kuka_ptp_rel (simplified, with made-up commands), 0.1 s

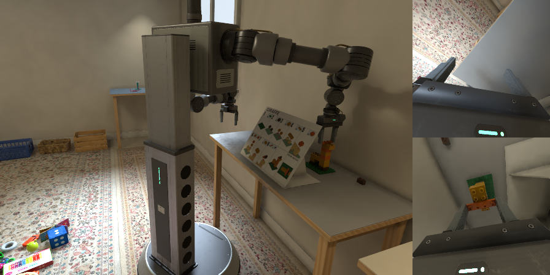R joints 73 66 -93 97 -72 -9 60, 440 -491 155, 0 0 -100, -86 50 0, 63. L joints 30 -4 -6 74 -1 -103 8, 589 195 88, 0 0 -100, 0 -100 0, 110. Torso joints 819. Base. Camera -809 -823 551, 71 62 -32, 66 -75 1

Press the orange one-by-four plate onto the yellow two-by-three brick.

R: PTP_REL {A1 0.07, A2 -0.02, A3 0.00, A4 0.12, A5 -0.11, A6 -0.02, A7 -0.10}
R: GRIP(53.1)
